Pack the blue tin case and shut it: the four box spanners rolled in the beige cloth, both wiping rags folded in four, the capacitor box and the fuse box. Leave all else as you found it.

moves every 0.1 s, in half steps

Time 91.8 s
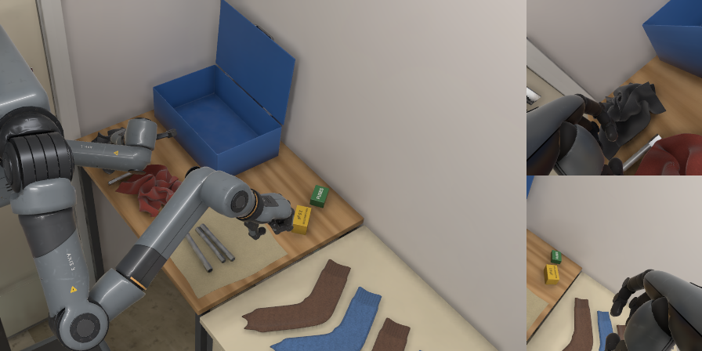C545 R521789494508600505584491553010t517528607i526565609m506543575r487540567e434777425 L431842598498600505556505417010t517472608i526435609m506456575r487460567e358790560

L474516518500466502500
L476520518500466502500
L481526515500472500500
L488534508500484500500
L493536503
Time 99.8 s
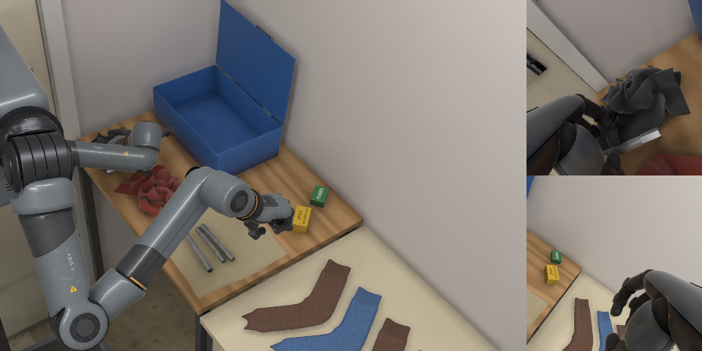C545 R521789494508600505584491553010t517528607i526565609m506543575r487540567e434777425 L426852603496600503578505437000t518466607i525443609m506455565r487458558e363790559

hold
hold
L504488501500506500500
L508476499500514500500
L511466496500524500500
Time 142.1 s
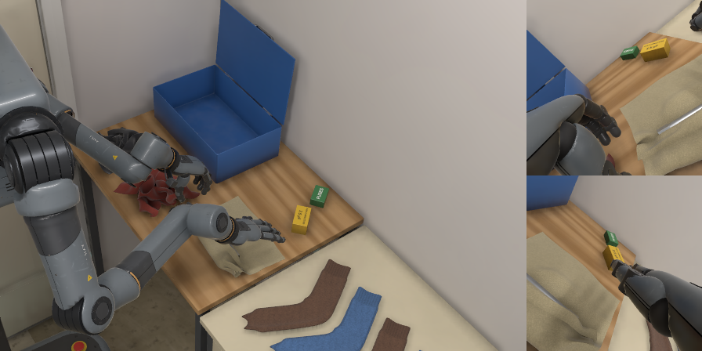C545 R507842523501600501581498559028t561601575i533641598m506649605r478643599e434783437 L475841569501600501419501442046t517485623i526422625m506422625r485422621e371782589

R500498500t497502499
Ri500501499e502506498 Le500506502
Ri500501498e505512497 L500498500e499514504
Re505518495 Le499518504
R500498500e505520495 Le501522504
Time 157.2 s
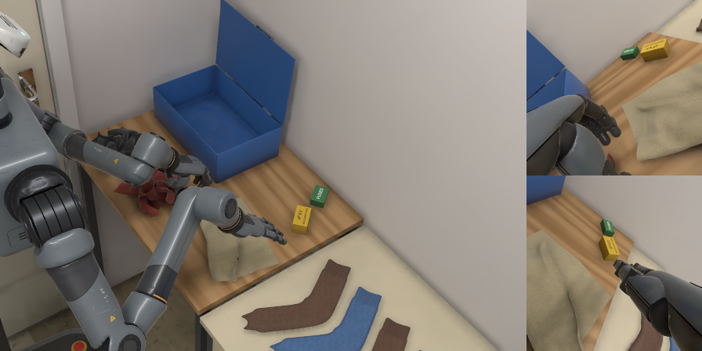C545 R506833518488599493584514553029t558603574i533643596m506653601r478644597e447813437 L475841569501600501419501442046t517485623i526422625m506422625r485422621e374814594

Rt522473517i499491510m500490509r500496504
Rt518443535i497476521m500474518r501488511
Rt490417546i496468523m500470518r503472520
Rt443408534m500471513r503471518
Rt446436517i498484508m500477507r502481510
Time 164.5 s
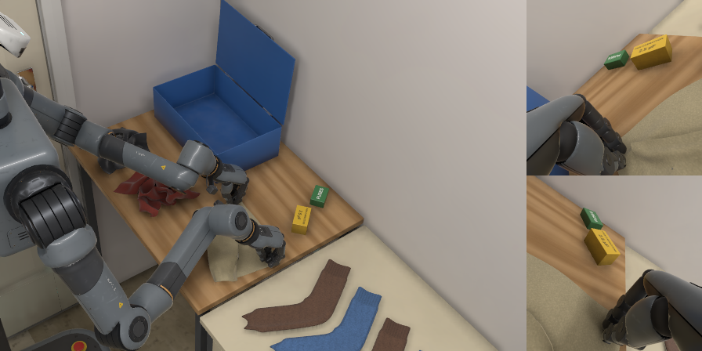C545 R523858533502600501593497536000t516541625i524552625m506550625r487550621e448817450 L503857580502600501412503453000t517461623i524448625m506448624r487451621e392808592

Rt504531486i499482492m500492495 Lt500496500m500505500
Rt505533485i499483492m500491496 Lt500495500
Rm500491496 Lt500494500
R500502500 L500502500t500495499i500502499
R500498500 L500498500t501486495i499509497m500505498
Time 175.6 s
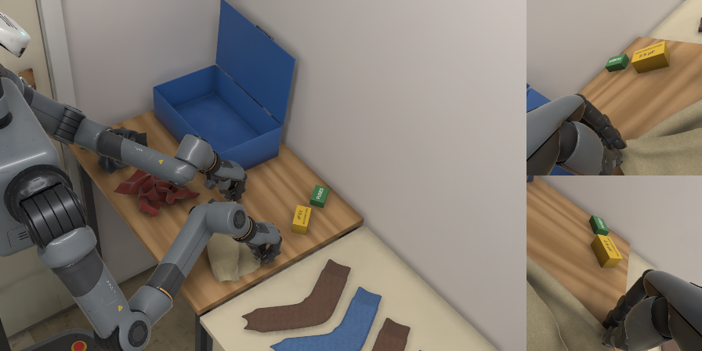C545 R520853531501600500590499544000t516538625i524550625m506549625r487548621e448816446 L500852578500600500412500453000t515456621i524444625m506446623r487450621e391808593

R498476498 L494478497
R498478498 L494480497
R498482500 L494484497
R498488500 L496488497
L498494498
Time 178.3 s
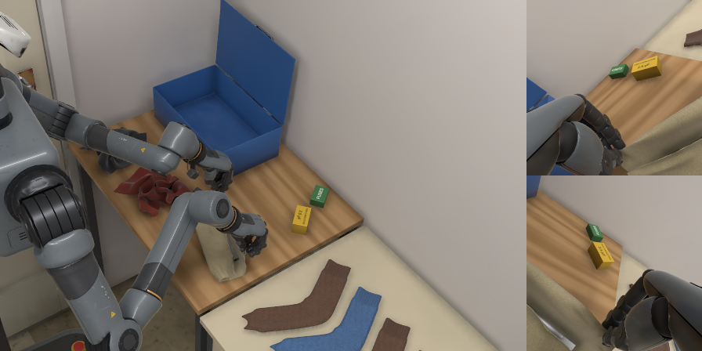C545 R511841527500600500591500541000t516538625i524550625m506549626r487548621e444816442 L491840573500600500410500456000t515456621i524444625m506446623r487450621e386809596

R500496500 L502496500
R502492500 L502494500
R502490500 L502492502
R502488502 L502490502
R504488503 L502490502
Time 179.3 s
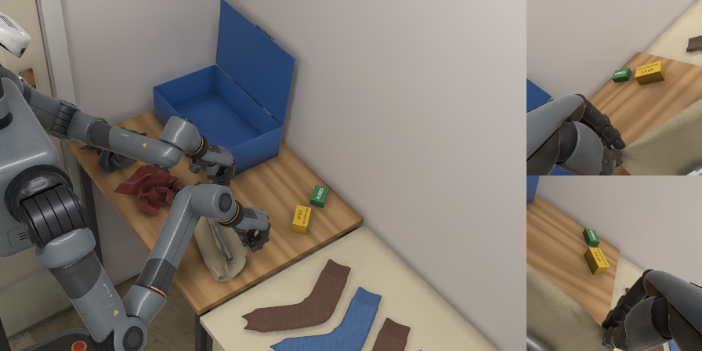C545 R512836527500600500591500541000t516538625i524550625m506549626r487548621e447816443 L492836574500600500410500456000t515456621i524444625m506446623r487450621e387807597

L500498500
hold
hold
hold
hold
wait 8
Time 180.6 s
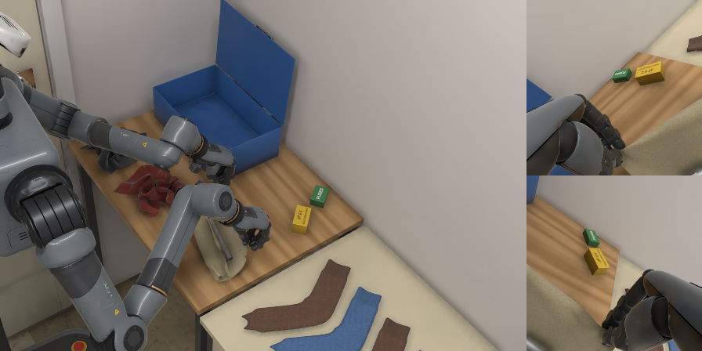C545 R512836528500600500591500541000t516538625i524550625m506549626r487548621e447816443 L492836574500600500410500456000t515456621i524444625m506446623r487450621e387807597

hold
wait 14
R492498497501500496500 L492498497500498498500
R485496493503500492500 L485496493503496496500
R478496488504500491500 L477496490505494493500
R472498487504500491500 L472496487505494493500
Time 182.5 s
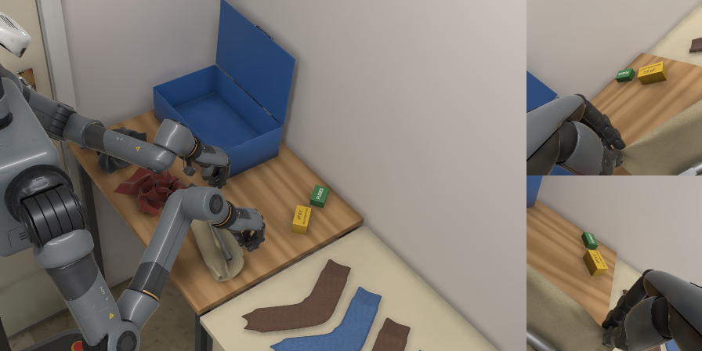C545 R509835526505600502591495541000t516538625i524550625m506549626r487548621e443816440 L490835573503600502411504454000t515456621i524444625m506446623r487450621e385809596

R470500487504500491500e473498469 L470496485503494492500
R472500487503498492500e473496469 L470498485503492492500
R472502487503498492500e468496472 L470502487505492493500
R472504487503500492500 L472502487506494491500
R472506487503500492500 L472504487506494491500
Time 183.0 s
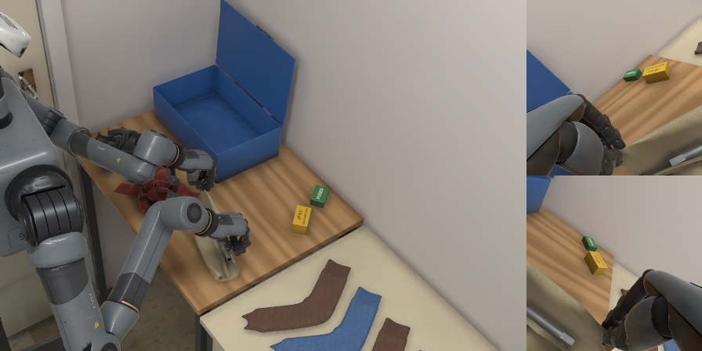C545 R502836523513599505590486541000t516538625i524550625m506549626r487548621e435816432 L482835569511599507415513448000t515455621i524444625m506446623r487450621e377812595

R472508489505500493500 L470506485505492493500
R474510487506500491500 L472510485505492493500
R474512487504500491500 L472512485505494493500e480506498
R473516489503498492500 L474514487505494493500
R477518490503498492500 L475518490505492493500
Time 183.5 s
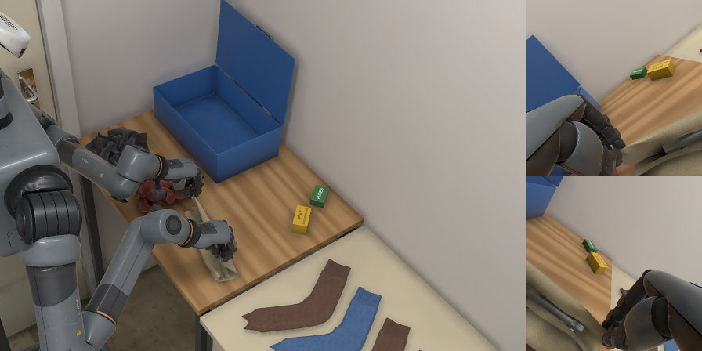C545 R494839519521597510588477541000t516538625i524550625m506549626r487548621e424814426 L474838565519597513421523443000t515455621i524444625m506446623r487450621e371815594

R477518490503500492500 L476518488505492493500
R478520488503500492500 L478520488507492493500
R479522490504500491500 L479522490507492493500
R481524491506500491500 L479524490505494493500
R483524493506500491500 L481526491505494493500
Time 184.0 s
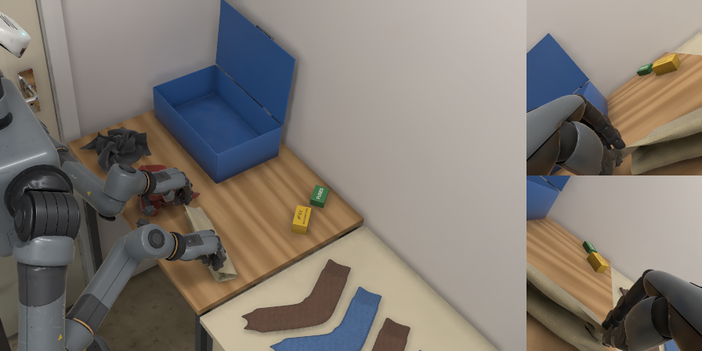C545 R490844517528595513586469540000t516538625i524550625m506549626r487548621e414811421 L469843562524595519426531440000t515455621i524444625m506446623r487450621e366817591

R485526493504500491500 L483528491507492493500
R487528494503500492500 L485528491507492493500
R489528494505500493500 L489528494507492493500e495502493
R491528494506498491500 L491532494507494493500e497502493
R492528497504498491500 L492530497507494493500e497504491
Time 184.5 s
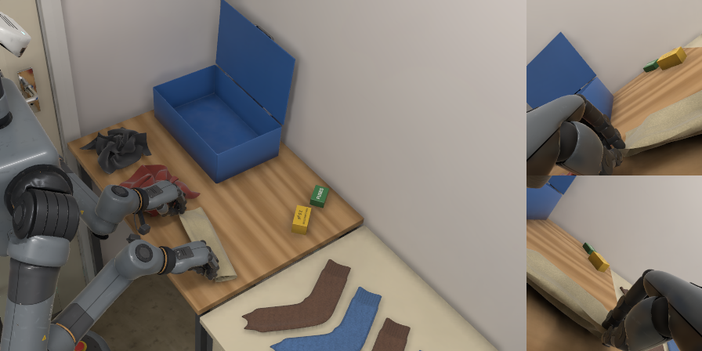C545 R486852515537591517582459539000t516538625i524549625m506549626r487548621e405810420 L465852560530591528434541437000t515455621i524444625m506446623r487450621e364818588

R494524497503500492500 L492526497505494495500e500506490
R496518497 L496520497503496496500
R498510500502500498500 L498510498502498498500
hold
hold
hold
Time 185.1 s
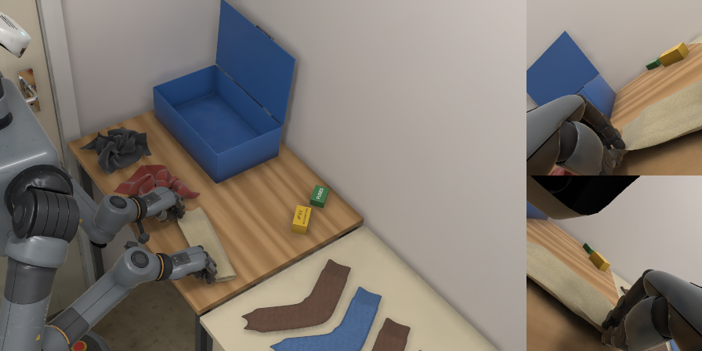C545 R485855515540590519581456538000t516538625i524549625m506549626r487548621e401810421 L464855560531590531436544437000t515455621i524444625m506446623r487450621e363819587

hold
Rt505530487i499485493m500492495r500502500 Lt504483492i499514494m500504498r500499500
Rt503514494i500497498m500502498r499508500 L500502500t503496498i500505497m500498500r499493501
Rt501496498i501511501m500514501r499515501 Lt502512502i501494500m500490502r499487501
Rt501489499i501514501m500512500r498518501 L500500500t501517502i501490500m500488501r499490500
Rt501486500i501516500m500513499r499511500 Lt501519502i501489500m500489501r499493499
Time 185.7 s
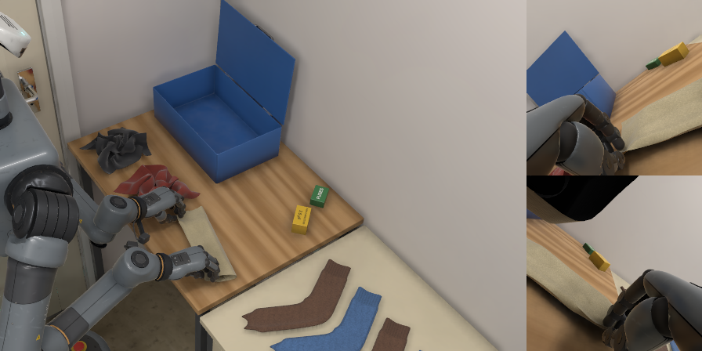C545 R485855515540590519581456538006t517536623i524558625m506559626r486561622e401810421 L464855560531590531436544437008t517463622i525440624m506438624r486439621e363819587

Rt500490501i501510499m500507499r499505499 Lt500511501i501493500m500495500r499494500
Rt500497500i500503499 Lt500504500i500498500m500499500
Lt500500501m500501500r500497500
Rt500501500
L500502500
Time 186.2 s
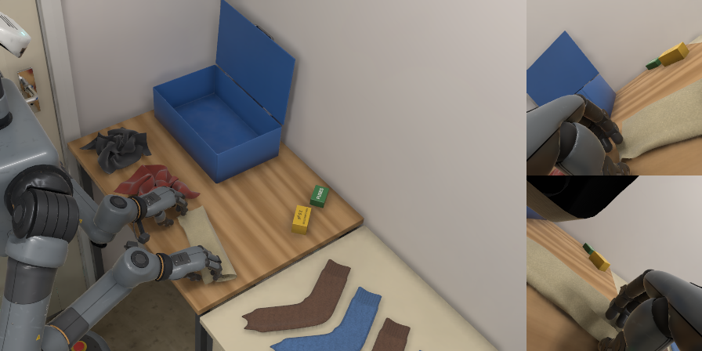C545 R485855515540590519581456538023t517527623i525566625m506566624r486566621e401810421 L464855560531590531436544437023t517473624i525434624m506434624r486434621e363819587

Lt500499500
R500498500 L500502500
hold
L500504502
hold
hold
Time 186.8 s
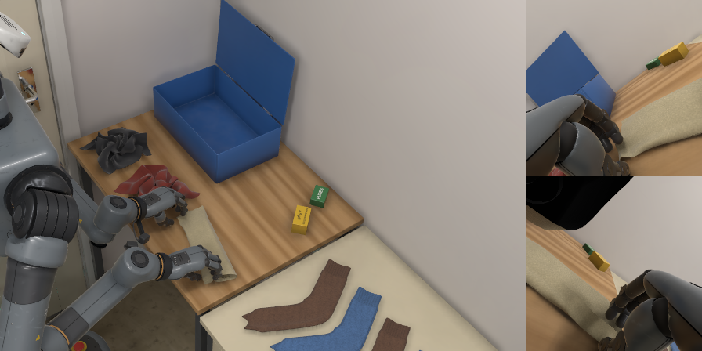C545 R485855515540590519581456538022t517527624i525566625m506566624r486566621e401810421 L464855560531590531436544437021t517472624i525434624m506434624r486434621e363819587

R500488500 L500490500t500501500
R500476500 L500478502
R500464502e512494490 L504464503
R503456507 L505456505
R513456519497500506500 L514456513493504507500
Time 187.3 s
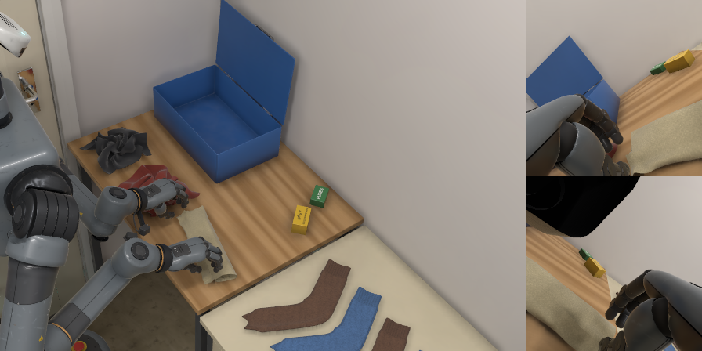C545 R486846516539590519582457538022t517527624i525566625m506566624r486566621e403809420 L465847561530590531436543437022t517473624i525434624m506434624r486434621e364819587

R521462528494500513500 L524462523488508512500
R524468535491500517500 L530466528485508514500
R524470537491500517500 L532468528487508516500e525488519
R524470537491500517500 L532466528487510516500e529486521
R522470534493500515500 L530468528487508514500
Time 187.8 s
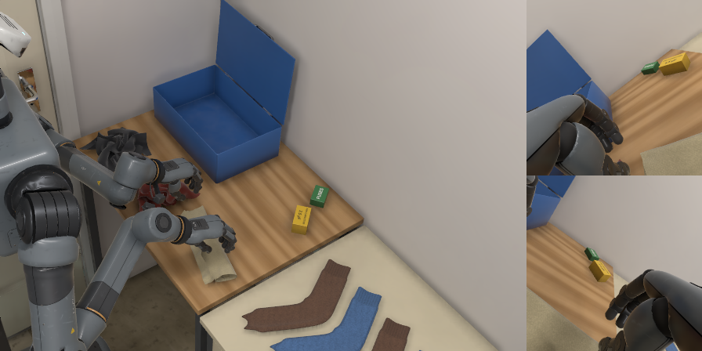C545 R492839525526596512587471541022t517527624i525566625m506566624r486566621e419816429 L472839567520596518427527438022t517473624i525434624m506434624r486434621e369816592

R519476530494500513500 L522474522488506510500
R515482521494500509500 L518480515490506508500
R508490512 L509488508
hold
hold
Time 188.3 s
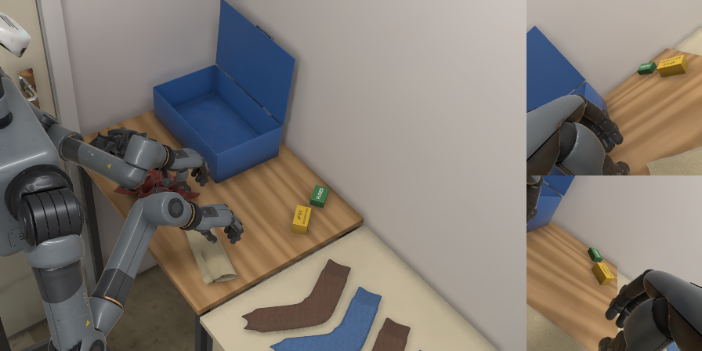C545 R495835529519598509588479542022t517527624i525566625m506566624r486566621e427819437 L476835571514598511423517439022t517473624i525434624m506434624r486434621e373815593

L500500500
Ri500501500
Rt515505500i501511501m500505502r500501501
Rt539522493i503535499m500522505r499513503
Rt550541478i506559486m500554499r496542500
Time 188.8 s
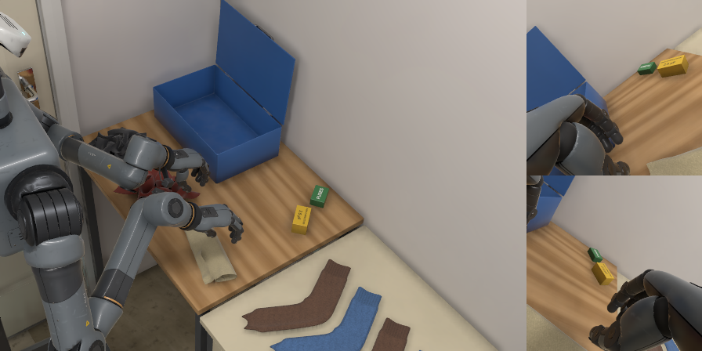C545 R495835529519598509588479542030t543538622i527588626m506579629r485573623e427819437 L476835571514598511423518439022t517473624i525434624m506434624r486434621e373815593

Rt537556462i506559476m500575479r494559490
Rt504558456i505541475m500562473r494563474
Ri502521482
Rt486519486i501509491m500512489
Rt495505497m500504496r499505494
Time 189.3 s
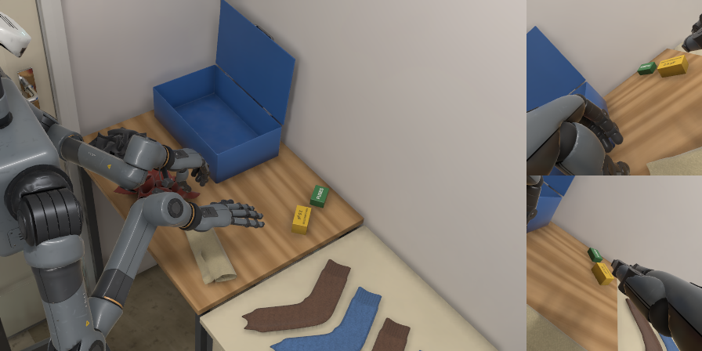C545 R495835529519598509588478542029t560601575i533641598m506651603r478643599e427819437 L476835571514598511423518439022t517473624i525434624m506434624r486434621e373815593

R498500500t497502499r500503496
R494508501r500502497
R485518503503502496500r500502497
R479528504505502495500r500501498
R475536506505500493500r500502497e473496483
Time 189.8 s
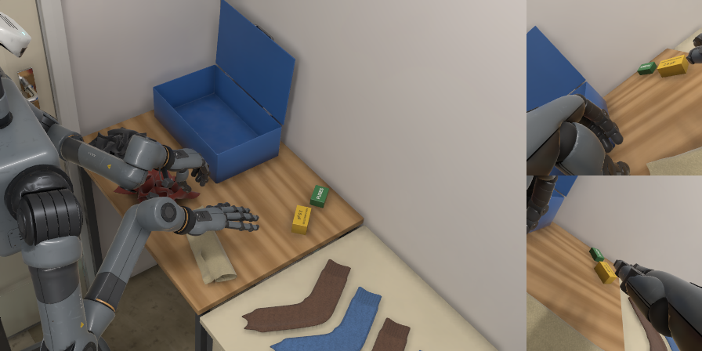C545 R491840530522597511588475540028t557603574i533642597m506653601r478642600e423819435 L476835571514598511423518439022t517473624i525434624m506434624r486434621e373815593

R471540505505500493500e471494483
R470538507505500493500r500503497
R472538507505500493500
R472540507505500493500r500503497
R471540505506502491500r500502497
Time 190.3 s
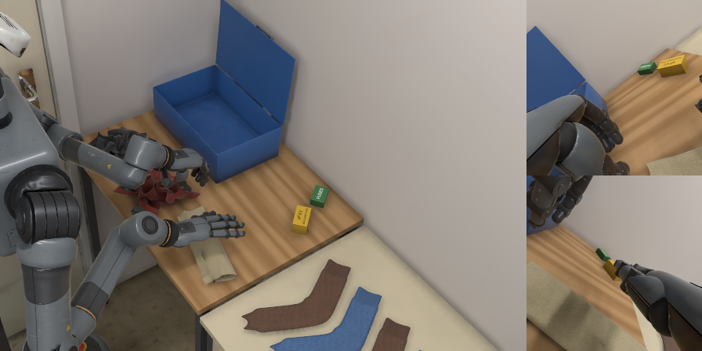C545 R484850532530594516586467539028t557603574i533642597m506653601r478645597e415818432 L476835571514598511423518439022t517473624i525434624m506434624r486434621e373815593

R471538505506502491500
R470538507505500493500
R472540507507500493500r500501498
R472540507507500493500r500502497
R473540505505500493500r500502497
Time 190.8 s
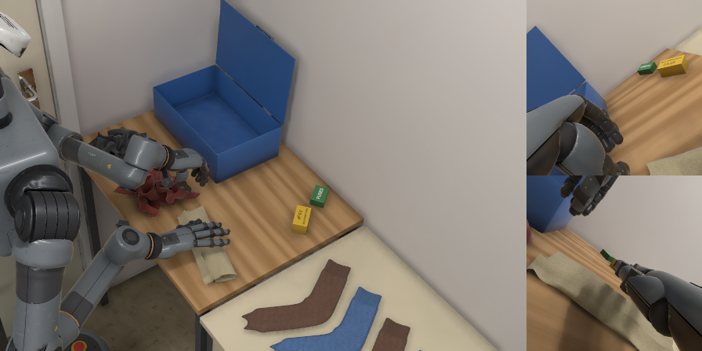C545 R476861534537591520583458536028t557603574i533642597m506653601r478642600e407817432 L476835571514598511423518439022t517473624i525434624m506434624r486434621e373815593

R479540502503500494500e500500500
R486544501503500496500
R496538501 L500500500
R500528502r500503497
R500516500r500502497
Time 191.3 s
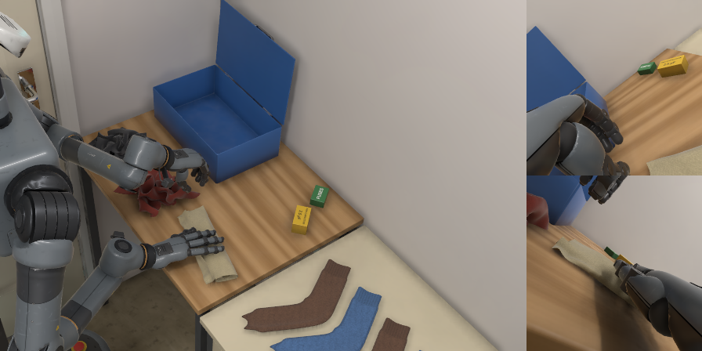C545 R474869535540589522582455535028t557603574i533643596m506653601r478645596e408818433 L476835571514598511423518439022t517473624i525434624m506434624r486434621e373815593

Rr500501498
hold
Rr500498502
hold
R504504501i500497503r500497503
R508504503i500497504
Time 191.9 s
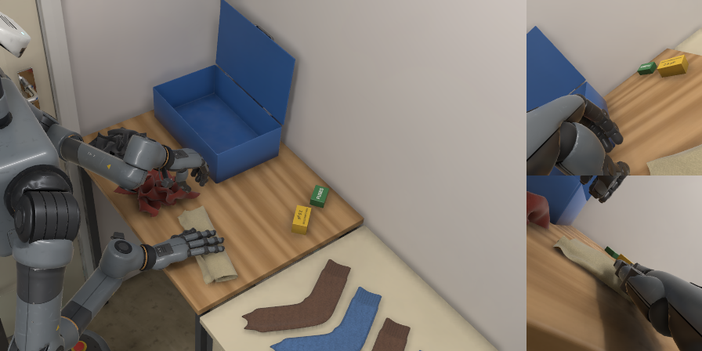C545 R474870535540589522582455535029t557603574i534644595m506653601r478645595e408818433 L476835571514598511423518439022t517473624i525434624m506434624r486434621e373815593

R511504504i500497504r500497503
R515502505i500497504
R517498507i500499501r500500501
R517498507i500501499r500501500
R517500507i500501498r500501499
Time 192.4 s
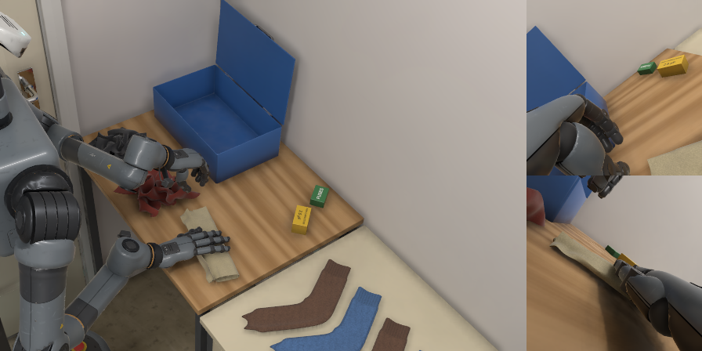C545 R477871536539590522582456535028t557603574i533641599m506653601r478643598e410819435 L476835571514598511423518439022t517473624i525434624m506434624r486434621e373815593

R517500507i500501498
R517498507
R515498507
R511500506
R509500506
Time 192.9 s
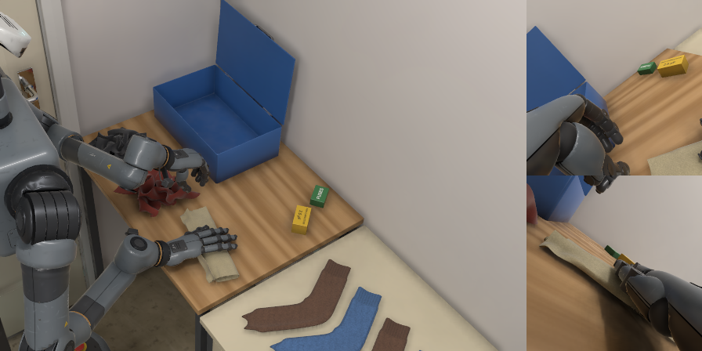C545 R482871538539590522583456535028t557603574i533643596m506653601r478644597e412820438 L476835571514598511423518439022t517473624i525434624m506434624r486434621e373815593

hold
hold
hold
R500504500
R500506500
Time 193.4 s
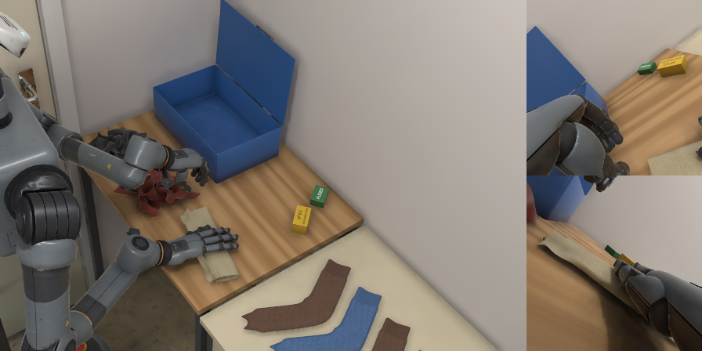C545 R483871539539590522582456535028t557603574i533643596m506653601r478644597e413820438 L476835571514598511423518439022t517473624i525434624m506434624r486434621e373815593

hold
hold
hold
R504500501
R508502501
R511502504
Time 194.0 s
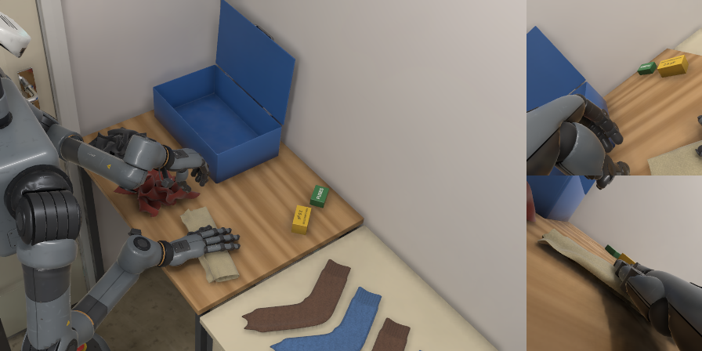C545 R484871539539590522582456535028t557603574i533643596m506653601r478644597e413821439 L476835571514598511423518439022t517473624i525434624m506434624r486434621e373815593

R513500506
R515498507t501500500
R517498507
R515500507
R513502506t499500500
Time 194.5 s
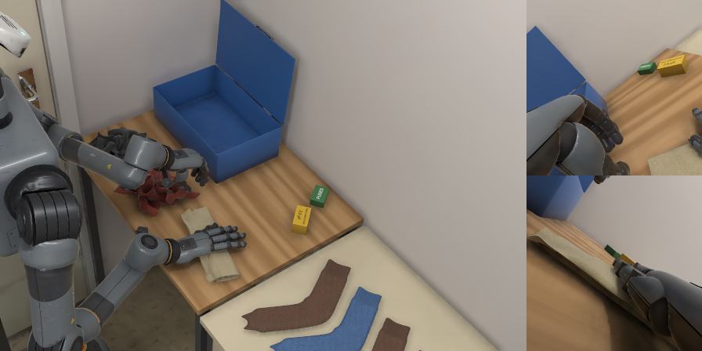C545 R488871541539590522583456535028t559603574i533643596m506653601r478644597e415821441 L476835571514598511423518439022t517473624i525434624m506434624r486434621e373815593

R511500506t499500500
R509500504
R506500503
R502500500
hold
hold
